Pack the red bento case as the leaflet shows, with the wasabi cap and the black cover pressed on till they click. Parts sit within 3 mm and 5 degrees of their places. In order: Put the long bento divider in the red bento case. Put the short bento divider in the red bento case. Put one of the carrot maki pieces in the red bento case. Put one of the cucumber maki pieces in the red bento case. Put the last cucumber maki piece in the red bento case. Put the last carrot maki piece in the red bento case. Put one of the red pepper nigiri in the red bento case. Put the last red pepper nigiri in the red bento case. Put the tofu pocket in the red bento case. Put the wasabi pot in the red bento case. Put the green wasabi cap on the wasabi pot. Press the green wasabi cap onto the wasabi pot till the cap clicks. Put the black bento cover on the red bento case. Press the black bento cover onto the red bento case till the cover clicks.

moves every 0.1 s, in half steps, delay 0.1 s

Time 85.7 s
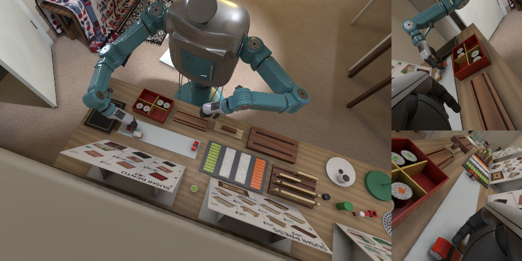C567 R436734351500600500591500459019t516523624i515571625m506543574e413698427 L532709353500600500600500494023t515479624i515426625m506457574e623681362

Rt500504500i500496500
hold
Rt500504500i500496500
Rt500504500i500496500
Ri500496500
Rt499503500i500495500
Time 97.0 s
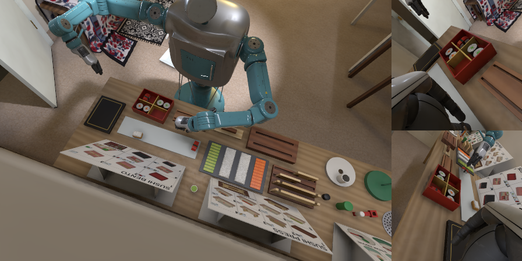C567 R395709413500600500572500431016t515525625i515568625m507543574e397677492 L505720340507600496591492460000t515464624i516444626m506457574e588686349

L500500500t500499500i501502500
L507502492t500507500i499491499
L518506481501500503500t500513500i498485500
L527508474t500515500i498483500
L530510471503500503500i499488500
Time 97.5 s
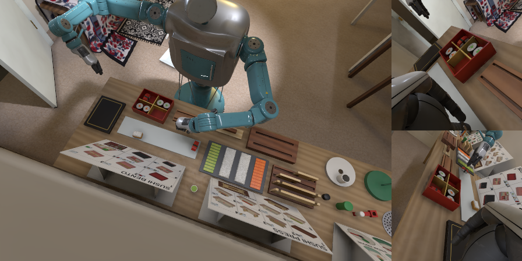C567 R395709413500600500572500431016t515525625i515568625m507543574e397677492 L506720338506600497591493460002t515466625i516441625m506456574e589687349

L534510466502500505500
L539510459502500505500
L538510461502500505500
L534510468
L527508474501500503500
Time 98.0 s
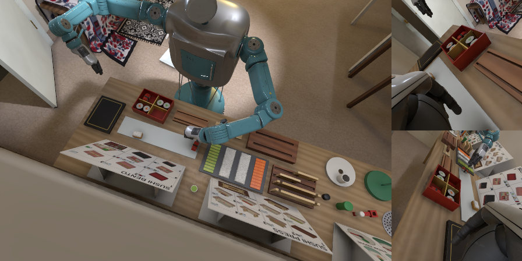C567 R395709413500600500572500431016t515525625i515568625m507543574e397677492 L515723329502600499591498460019t515477624i515430626m506456574e595689351

L523506479501500503500
L515504484
hold
hold
hold
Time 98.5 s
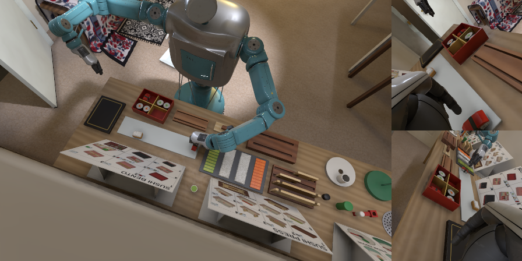C567 R395709413500600500572500431016t515525625i515568625m507543574e397677492 L520725325500600500592500460019t515477624i515430626m506456574e598690351

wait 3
L499500502
hold
hold
L493516502
L488530504
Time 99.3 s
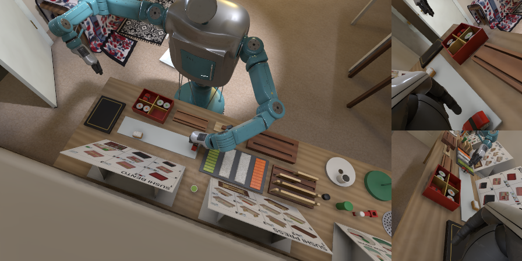C567 R395709413500600500572500431016t515525625i515568625m507543574e397677492 L520724325500600500592500460019t515477624i515430626m506456574e598690351

L488534504
L492530503
L497526503e500506500
L499522502e502502501
L500512500
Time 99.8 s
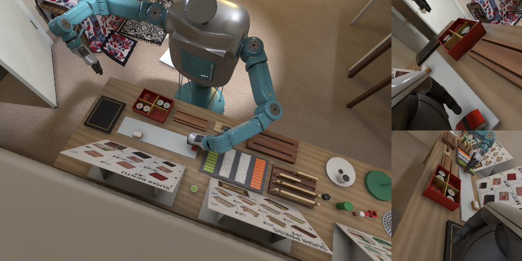C567 R395709413500600500572500431016t515525625i515568625m507543574e397678492 L518732326500600500591500460019t515477624i515430626m506456574e596693352

L500504500
hold
hold
Lt500494500i500506500
hold
Lt500494500i500506500
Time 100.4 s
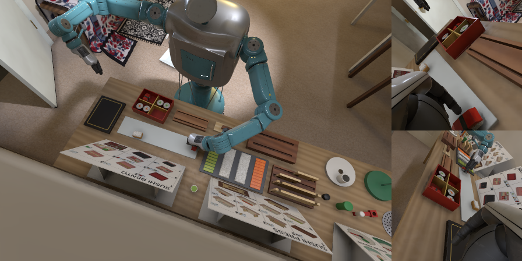C567 R395709413500600500572500431016t515525625i515568625m507543574e397677492 L518734326500600500592500460018t515476625i515430626m506456574e597693352

Lt500495500i500506500
Lt500499499i500502499
Lt500499499i500502499m500500499
Lm500500498
Lt500498500
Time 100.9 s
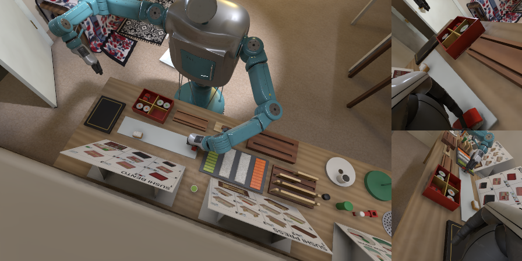C567 R395709413500600500572500431016t515525625i515568625m507543574e397677492 L518734326500600500592500460011t515472624i515436625m506456574e597693352

L500494500m500500498
L500482500
L500466500i500502500
L500450500501500498500
L489446513500500496500
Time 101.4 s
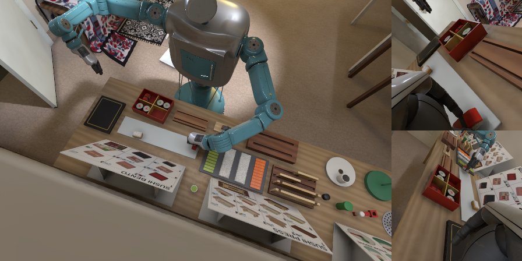C567 R395709413500600500572500431016t515525625i515568625m507543574e397677492 L518729326500600500592499460011t515472625i515436625m507456572e597692352

L468452535498500493500t500497499
L449468555497500492500
L438486568496500494500
L433500575498500495500e460492493
L432502577498500495500
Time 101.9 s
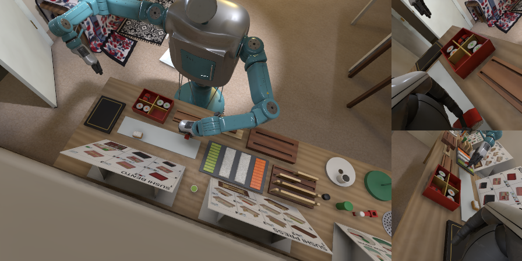C567 R395709413500600500572500431016t515525625i515568625m507543574e397677492 L507720338506600497591493460010t515471624i515436626m507456571e590687350

L432502577498500493500
L432502577498500495500
L432502577498500495500
L432502577498500495500
L432502577497500492500e424486509
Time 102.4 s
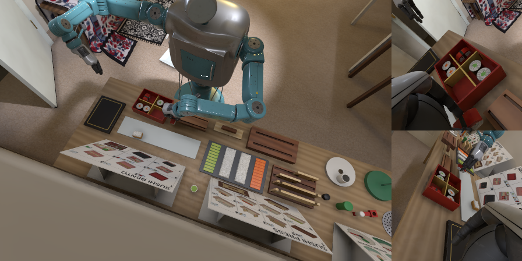C567 R395709413500600500572500431016t515525625i515568625m507543574e397678492 L489721358512599495591487460010t515471624i515436626m507456571e575685349

L433502575496500494500e421482515
L431502574498500495500e419486521
L430502576498500495500e417488528
L432504577498500495500e414488534
L434502578498500495500e417484539
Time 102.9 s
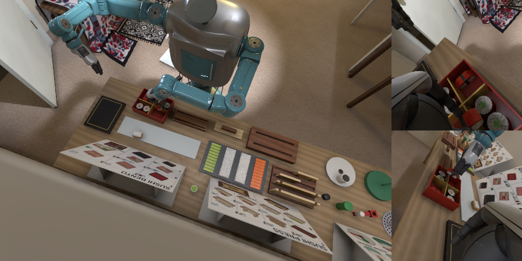C567 R395709413500600500572500431016t515525625i515568625m507543574e397677492 L470721378519598492590480461010t515471624i515436626m507456571e553682353

L443502566498500495500e430472538
L455502549e447464531
L472500530498500499500e469470520
L489500513
hold
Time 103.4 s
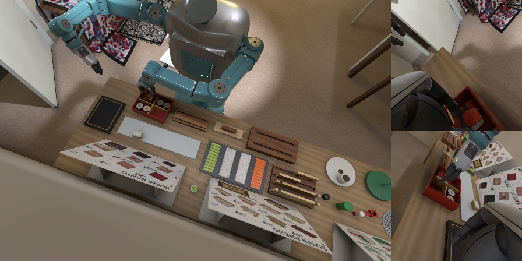C567 R395709413500600500572500431016t515525625i515568625m507543574e397677492 L459722391523597490589476461010t515471624i515436626m507456571e537675362

hold
L500500500
L498508499
L499524497500504500500
L501536498
